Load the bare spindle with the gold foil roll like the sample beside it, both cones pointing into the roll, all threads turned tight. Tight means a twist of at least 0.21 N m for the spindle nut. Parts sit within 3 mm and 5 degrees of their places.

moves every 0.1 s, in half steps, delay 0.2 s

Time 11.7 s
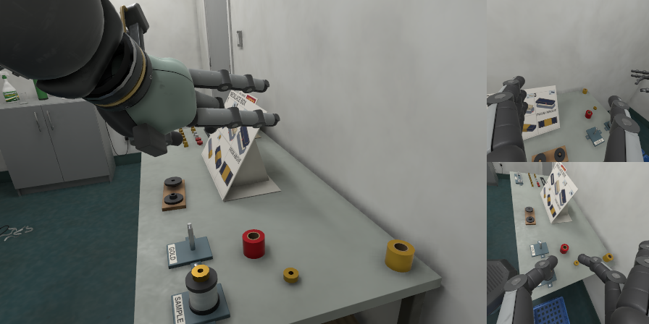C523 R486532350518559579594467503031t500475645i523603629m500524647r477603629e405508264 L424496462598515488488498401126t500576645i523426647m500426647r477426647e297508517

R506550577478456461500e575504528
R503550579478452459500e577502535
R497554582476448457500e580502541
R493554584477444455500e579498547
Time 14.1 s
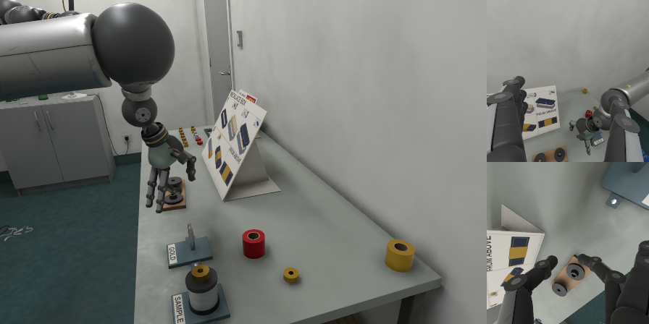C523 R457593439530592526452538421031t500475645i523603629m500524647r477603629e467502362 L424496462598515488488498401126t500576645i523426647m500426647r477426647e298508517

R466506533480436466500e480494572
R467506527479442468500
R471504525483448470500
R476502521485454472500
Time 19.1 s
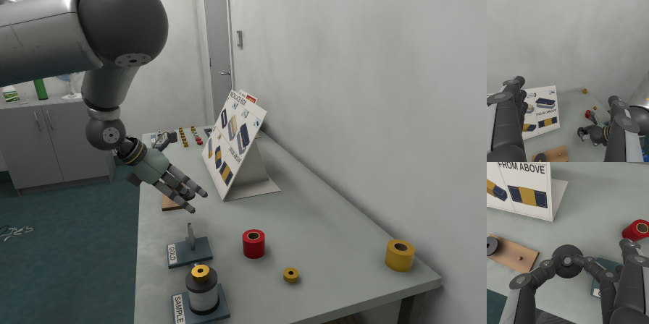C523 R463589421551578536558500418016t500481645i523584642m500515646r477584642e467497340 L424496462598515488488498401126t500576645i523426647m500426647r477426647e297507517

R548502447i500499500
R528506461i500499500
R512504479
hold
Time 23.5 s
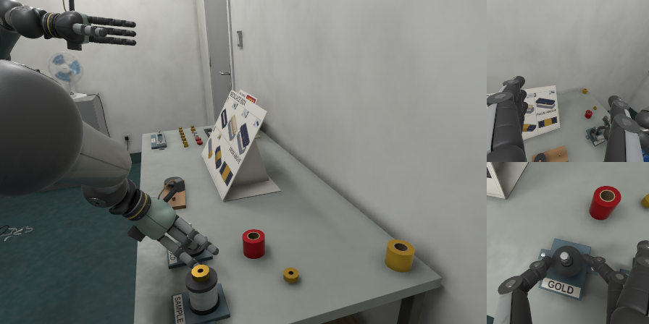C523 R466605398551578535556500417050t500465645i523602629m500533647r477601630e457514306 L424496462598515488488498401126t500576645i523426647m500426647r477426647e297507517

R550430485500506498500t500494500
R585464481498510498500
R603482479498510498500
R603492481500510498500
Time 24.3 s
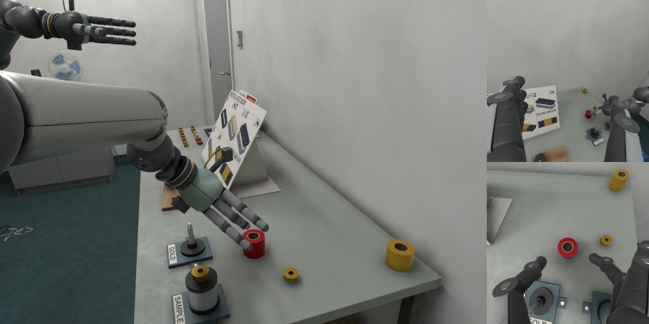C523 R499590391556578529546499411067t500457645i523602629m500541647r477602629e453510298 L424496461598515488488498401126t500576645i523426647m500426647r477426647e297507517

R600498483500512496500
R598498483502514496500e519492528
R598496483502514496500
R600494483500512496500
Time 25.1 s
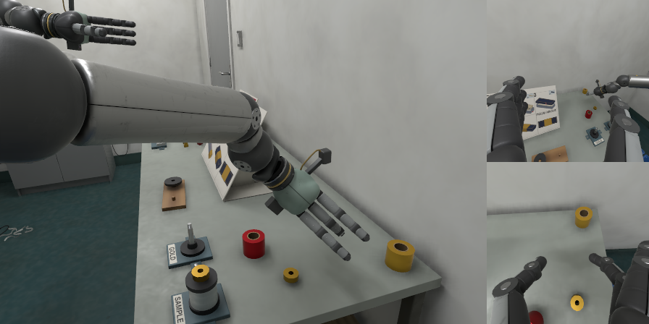C523 R546590383563575518528500404067t500457645i523602629m500541647r477602629e460509311 L424496461598515488488498401126t500576645i523426647m500426647r477426647e297507517

R594512484500510496500e526506575
R588516485500508496500
R565514491500506498500
R541514492500504498500
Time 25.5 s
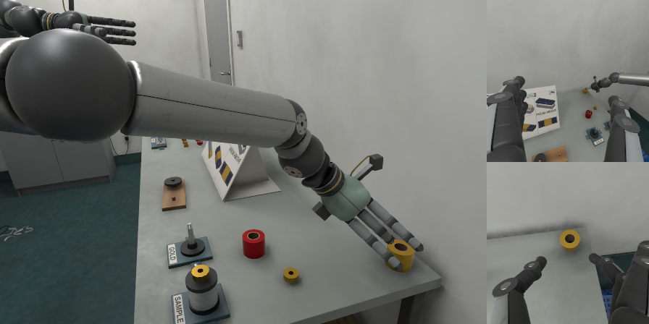C523 R568593380566574514521500402067t500457645i523602629m500541647r477602629e465510325 L424496462598515488488498401126t500576645i523426647m500426647r477426647e297507517

R519506496
hold
hold
hold
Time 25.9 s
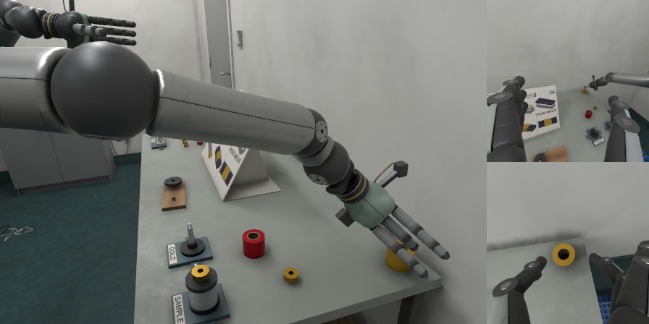C523 R574595379567573513520500402067t500457645i523602629m500541647r477602629e467513331 L424496461598515488488498401126t500576645i523426647m500426647r477426647e297507517

hold
hold
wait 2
R507522509
R516548518t500502500m500498500
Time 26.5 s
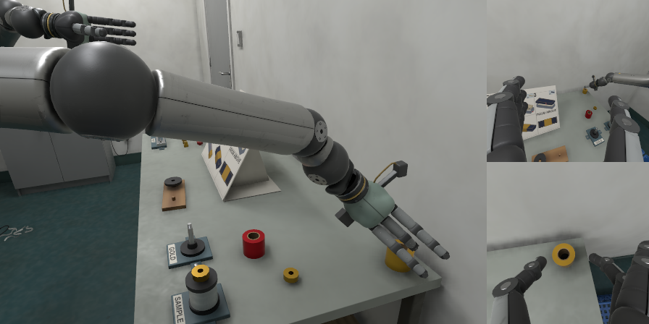C523 R574596379567573513520500402067t500457645i523602629m500541647r477602629e467513331 L424496461598515488488498401126t500576645i523426647m500426647r477426647e297507517

R516558520t500505500m500495500
R515552514
R508536505t500505500m500495500
R502522502t500505500m500495500
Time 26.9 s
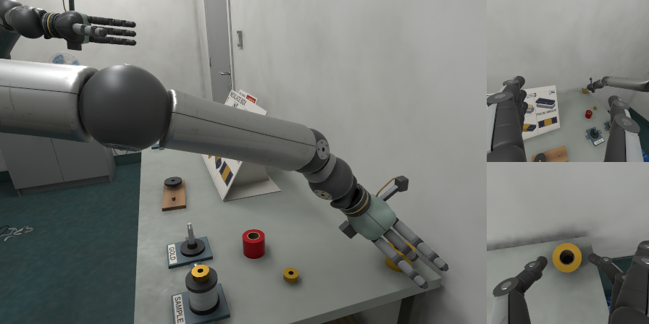C523 R578607382567573513520500402061t500459645i523602629m500538647r477602629e467521343 L424496462598515488488498401126t500576645i523426647m500426647r477426647e297507517

R498510500t500505500m500495500
Rt500505500m500495500
Rt500505500m500495500
Rt500505500m500495500
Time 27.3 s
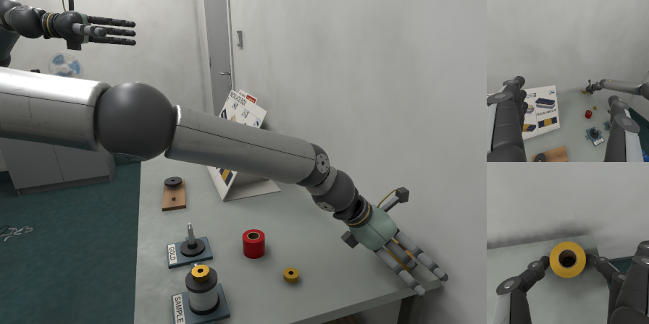C523 R579611382567573513520500402050t500465645i523602629m500533647r477602629e467525346 L424496461598515488488498401126t500576645i523426647m500426647r477426647e297507517

Rt500501500m500498500
Rt500504499i500499501m500493498r500498502
Rt500507499i500496504m500487497r500495505
Rt500508499i500492506m500486497r500494505
Rt500509498i500493506m500486497r500494505e498512504
Ri500494505r500494505
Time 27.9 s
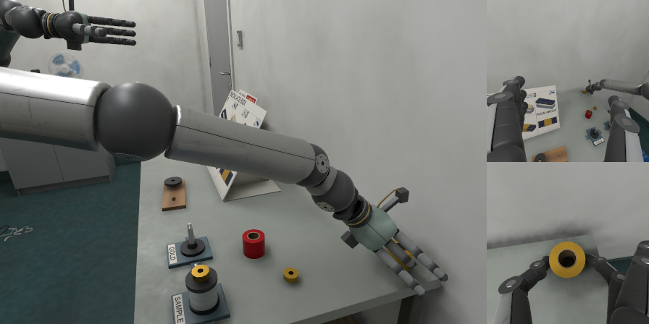C523 R579611383567573513520500402047t500466645i523600631m500531646r477600631e467525346 L424496461598515488488498401126t500576645i523426647m500426647r477426647e297507517

Ri500493505r500493505e496516502
Rt500509498
R496484496r500494504
R496466500i500496503r500494504
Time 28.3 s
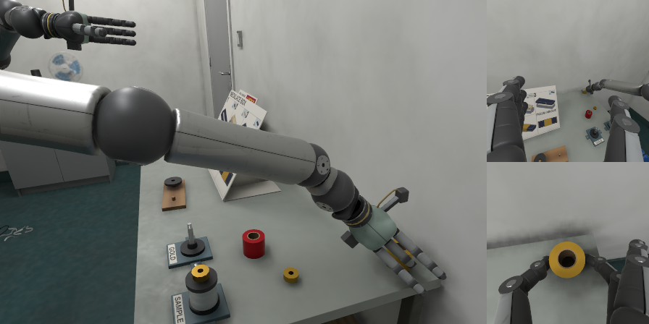C523 R579611383567573513520500402046t500467645i523592638m500531646r477592638e466527345 L424496462598515488488498401126t500576645i523426647m500426647r477426647e297507517

R490444501i500495503r500494504
R477426504500498500500
R453424505500494500500i500499500r500498501
R421440509500492500500i500499500
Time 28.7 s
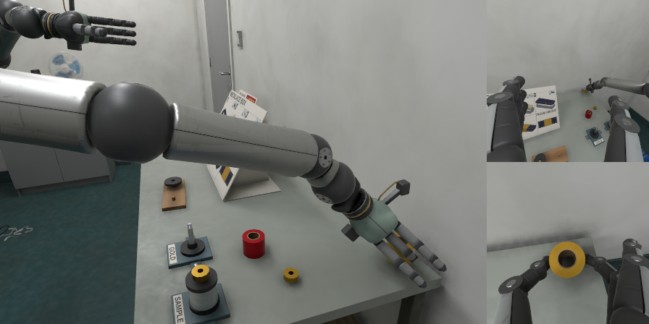C523 R578603383567573513520500402046t500467645i523586642m500531646r477586642e467520337 L424496462598515488488498401126t500576645i523426647m500426647r477426647e297507517

R402460511500490500500i500498501
R394476515502488500500i500496502r500499500
R392486516502488500500
R392488516500488502500
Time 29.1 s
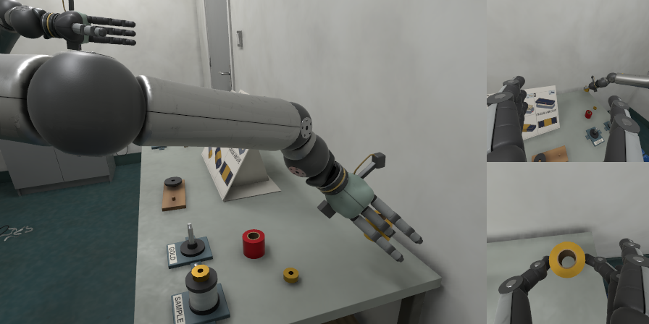C523 R561592385566573518526499404046t500467645i523584643m500531646r477584643e463513317 L424496461598515488488498401126t500576645i523426647m500426647r477426647e297507517

R390488516500488502500i500498501r500497501
R390488514500488500500
R392490514500488500500i500498501r500496502
R390490514500488500500
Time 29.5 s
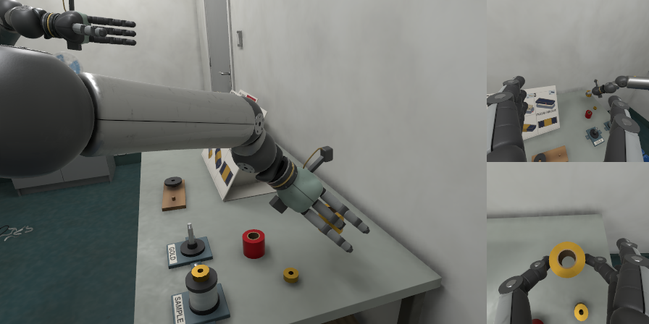C523 R537589388564573524535500406046t500467645i523581644m500531646r477581644e457512305 L424496462598515488488498401126t500576645i523426647m500426647r477426647e297507517

R392490514500488502500
R390488516500486502500
R392490514500488500500
R390490514500488500500
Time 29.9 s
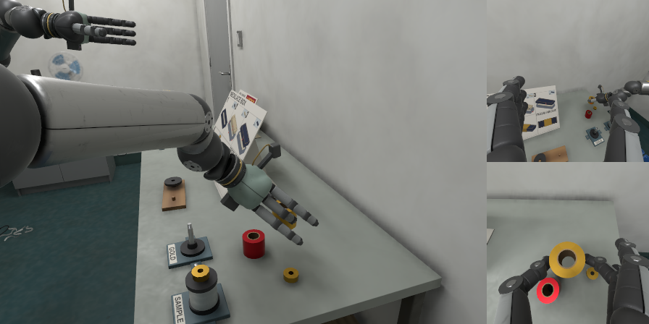C523 R513587391562573529543500410046t500467645i523579645m500531646r477579645e453511298 L424496461598515488488498401126t500576645i523426647m500426647r477426647e297507517

R392492514500488502500
R392494514500490502500
R394498515500490500500
R396502515500490500500
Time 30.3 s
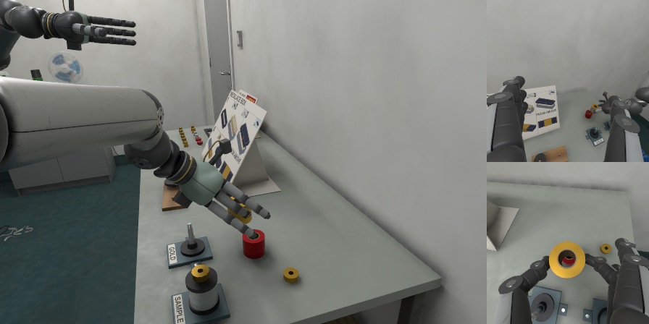C523 R486585395558573535552500414046t500467645i523579645m500531646r477578645e451511296 L424496461598515488488498401126t500576645i523426647m500426647r477426647e297507517

R422502512
R463502506500498500500
R484502502
R488502501
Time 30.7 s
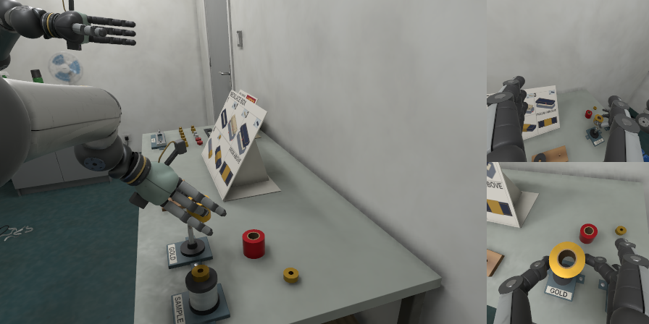C523 R471586397557573538556500417046t500467645i523579645m500531646r477578645e454512300 L424496462598515488488498401126t500576645i523426647m500426647r477426647e297507517

R488500501500498500500
R488500503e502516504
R487500505500498500500e499526506
R488502501e498530504
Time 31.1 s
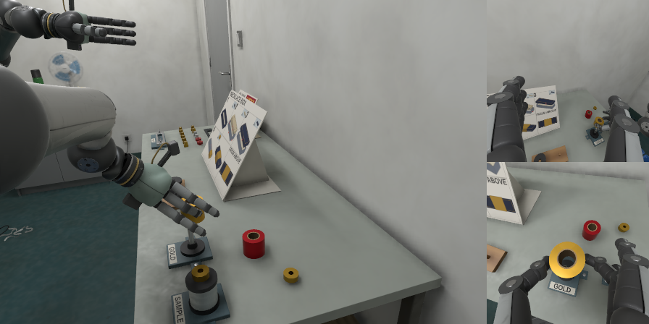C523 R468587398557573538556500417046t500467645i523579645m500531646r477578645e455514301 L424496461598515488488498401126t500576645i523426647m500426647r477426647e297507517

R490500499500502500500e501528506
Re501518506
hold
hold
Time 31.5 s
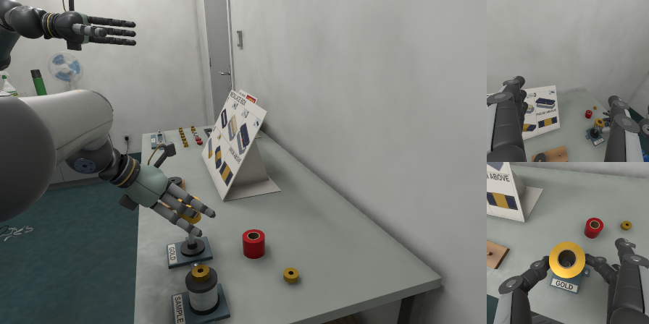C523 R466587398556573538556500417046t500467645i523579645m500531646r477578645e454519301 L424496462598515488488498401126t500576645i523426647m500426647r477426647e297507517

hold
hold
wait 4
R494512499
R492530499
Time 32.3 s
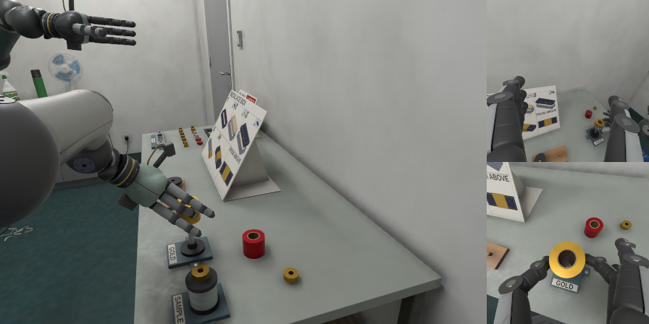C523 R467587398556573538556500417046t500467645i523579645m500531646r477578645e454519301 L424496462598515488488498401126t500576645i523426647m500426647r477426647e297507517

R494544499
R498552500
R498552498
R498544498t500507499m500490498r500499500
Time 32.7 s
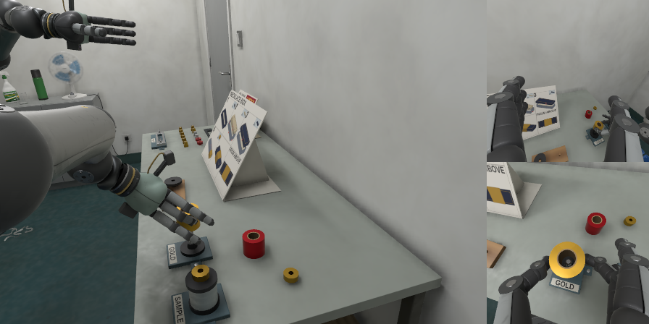C523 R466595398556573538556500417046t500467645i523579645m500531646r477578645e453520299 L424496462598515488488498401126t500576645i523426647m500426647r477426647e297507517

R498532500t500502500m500496500r500499500
R498520500t500499500m500501500r500501500
R498514500r500501500
R496512500t500499500
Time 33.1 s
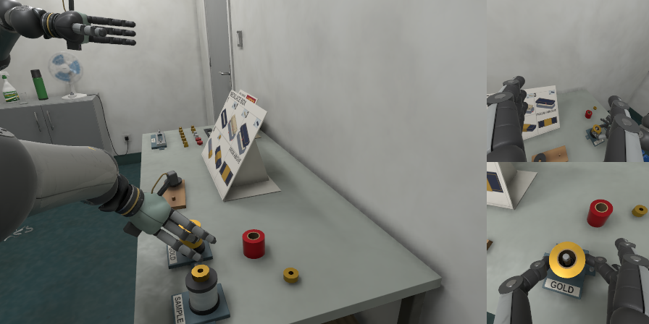C523 R466604398556573538556500417048t500466645i523579645m500531647r477577645e451522298 L424496461598515488488498401126t500576645i523426647m500426647r477426647e297507517

R496506500t500499500m500501500
Rt500497500m500503500
Rt500493500i500508496m500508500r500508496
Rt500491500i500514492m500509500r500513492
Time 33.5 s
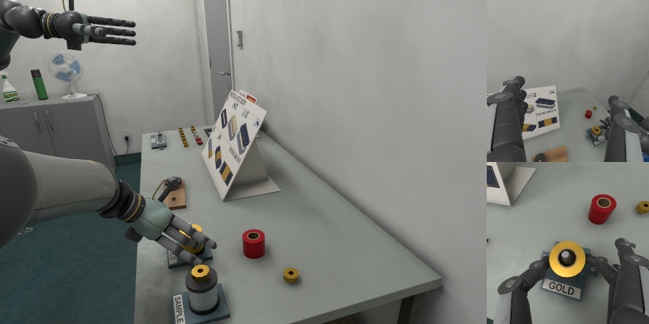C523 R466606398556573538556500417051t500465645i523579645m500533647r477579645e451523298 L424496461598515488488498401126t500576645i523426647m500426647r477426647e297507517

Rt500493500i500517489r500517489
Rt500496500i500514490r500516489
R498496500t500499500i500509493m500501500r500511492
R496476500t500497500i500507494m500503500r500507494
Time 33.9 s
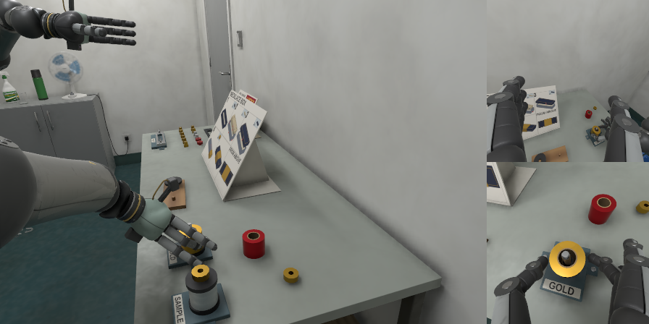C523 R466606398556573538556500417067t500457645i523595635m500542647r477595635e451523298 L424496462598515488488498401126t500576645i523426647m500426647r477426647e297507517

R492452499t500496500m500503500
R487444513500496500500r500504496
R481450528498494502500r500502498
R479456542498494502500t500499500e543530583
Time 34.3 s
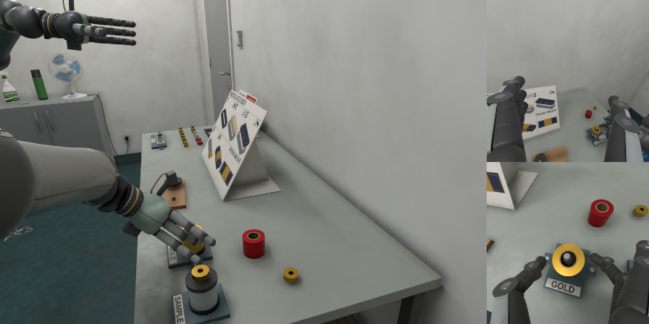C523 R465600398556573539557500418071t500455645i523601630m500544647r477598633e452521299 L424496461598515488488498401126t500576645i523426647m500426647r477426647e297507517

R477468564498490502500e550528612
R470482587496484502500r500505496e548528634
R463494599496482502500e542514635
R461496602496480502500e535490624
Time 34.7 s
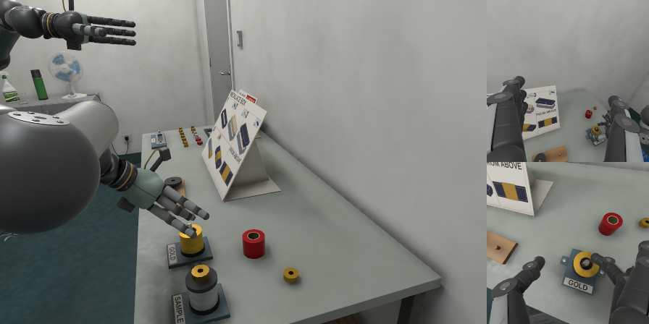C523 R460592410552574542563500422073t500454645i523602629m500544647r477597634e462527320 L424496462598515488488498401126t500576645i523426647m500426647r477426647e297508517

R463496601496478502500e524472609
R461496602498476504500r500502498e512472596
R463498599498476504500e503490583
R463498599498478502500e500504578
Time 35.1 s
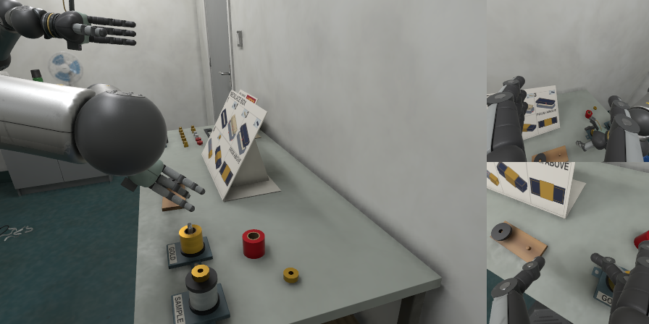C523 R452591433544576548574499433073t500454645i523602629m500544647r477601630e467523345 L424496462598515488488498401126t500576645i523426647m500426647r477426647e297507517

R463500601500478502500r500502498
R463504599500478502500r500503497
R464512595500480502500
R466514591502482500500
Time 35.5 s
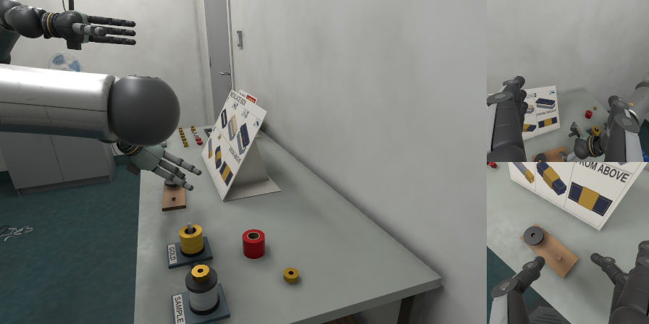C523 R444592456534578553585499447073t500454645i523602629m500544647r477600631e466525362 L424496462598515488488498401126t500576645i523426647m500426647r477426647e297507517

R472516573502486500500
R481516546500492500500
R490510521
hold
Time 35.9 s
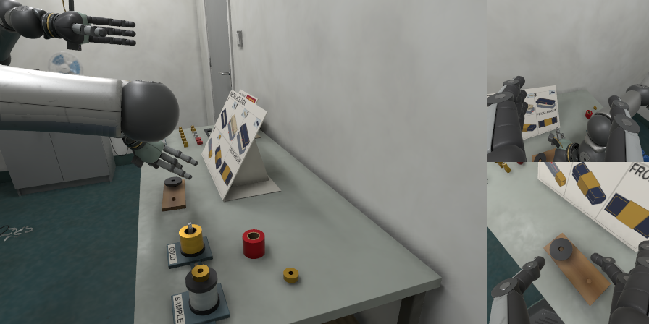C523 R438595474527578556590500457073t500454645i523602629m500544647r477601631e462528374 L424496462598515488488498401126t500576645i523426647m500426647r477426647e297507517

R500498498502500500500
hold
hold
hold
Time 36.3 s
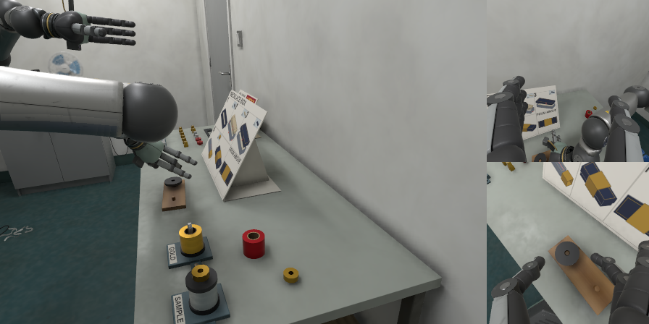C523 R437596476527578557591500458073t500454645i523602629m500544647r477601631e462528374 L424496462598515488488498401126t500576645i523426647m500426647r477426647e297507517

hold
hold
R500498496
hold
hold
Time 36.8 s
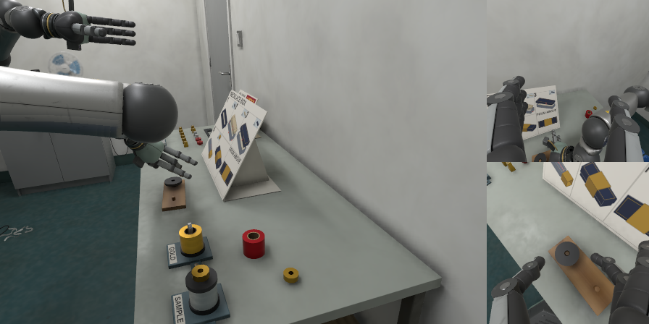C523 R437596476527578557591500458073t500454645i523602629m500544647r477601631e462528374 L424496462598515488488498401126t500576645i523426647m500426647r477426647e297507517

hold
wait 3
R501524510
R504548521t500502500m500498500r500502498
R506556521t500505500m500495500
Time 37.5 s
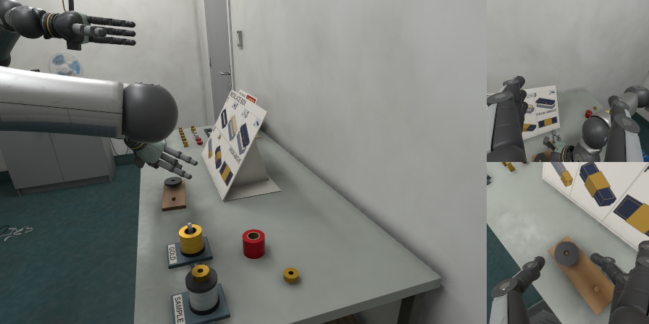C523 R437600477526578557591500458073t500454645i523602629m500544647r477601631e462529374 L423496462598515488488498401126t500576645i523426647m500426647r477426647e297507517

R506550515
R503538508t500505500m500495500
R500524504t500505500m500495500
R500512500t500505500m500495500
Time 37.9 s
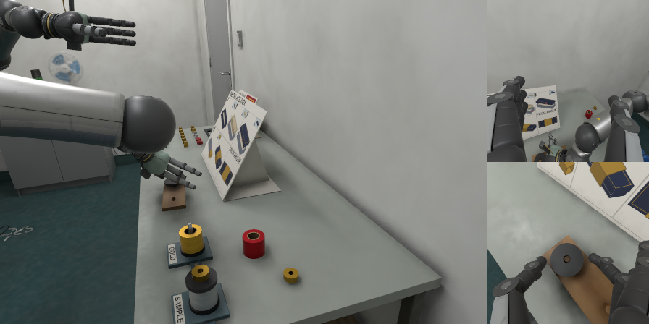C523 R439610480526578557591500458065t500458645i523602629m500540647r477600632e460534376 L424496462598515488488498401126t500576645i523426647m500426647r477426647e297507517

Rt500505500m500495500
Rt500505500m500495500
Rt500505500m500495500
Rt500502500m500497500
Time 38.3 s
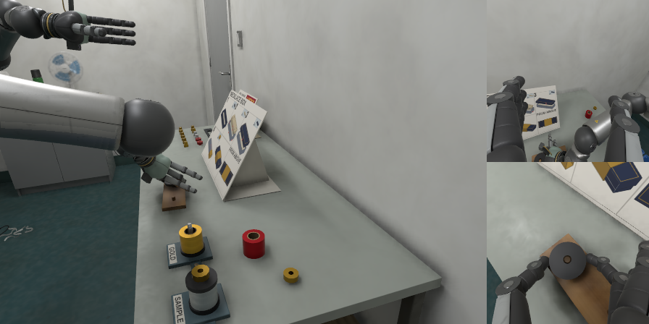C523 R439611481526578557591500458055t500462645i523602629m500535647r477600632e459535376 L424496462598515488488498401126t500576645i523426647m500426647r477426647e297507517

Rt500506499i500497503m500489498r500501499
R498494498t500511498i500494505m500482496r500497502
R498480500t500513497m500479495r500494505
R500460498t500515497i500494505m500479495r500494505
R505438487500504500500i500494505r500496503
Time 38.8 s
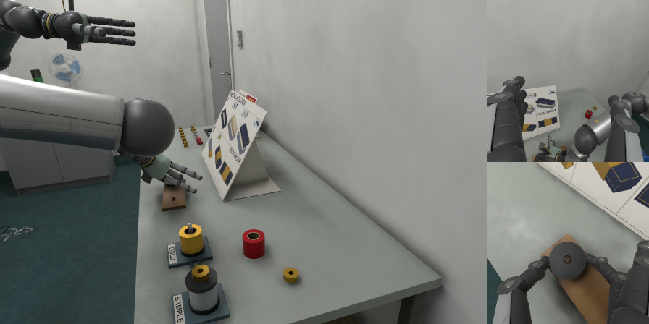C523 R439611481526578557591500458052t500463645i523599632m500533647r477597634e460534376 L424496462598515488488498401126t500576645i523426647m500426647r477426647e297507517

R513426469500510500500i500493505r500496503
R524434442500514500500i500493505
R537454418500518500500
R547470402500520500500i500496503
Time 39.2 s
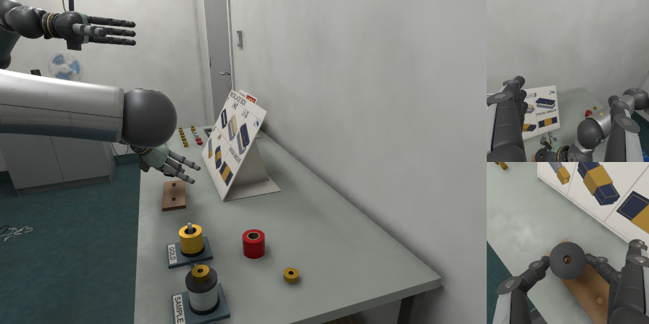C523 R441597476529578556589500454051t500464645i523591638m500533647r477591639e463528372 L424496462598515488488498401126t500576645i523426647m500426647r477426647e297507517

R549482399500522500500
R547488401500524500500i500499501r500499501
R545490400498524500500i500501499
R547490399498524500500
